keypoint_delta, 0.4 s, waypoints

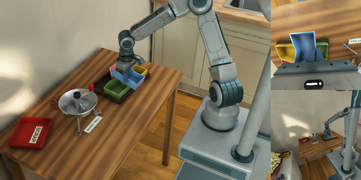R -48 931 1186, -2 100 1, -53 0 -85, 4. Base. Camera 1051, 0 65 76, 100 0 0

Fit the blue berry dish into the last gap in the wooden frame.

R467500534495500476488497496 B500500500
